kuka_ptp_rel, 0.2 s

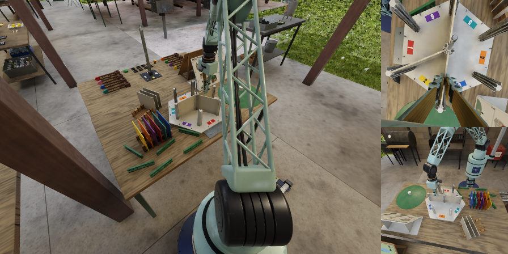R joints 36 52 83 0 44 -126, 760 -535 175, 1 -1 -100, 100 0 1, 4. Torso joints 160. Base. Camera 42 163 848, 53 -40 -74, -61 -80 0

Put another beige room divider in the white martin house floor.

PTP_REL {A1 -0.07, A2 -0.04, A3 0.10, A4 -0.25, A5 -0.14, A6 0.22}
GRIP(15.7)
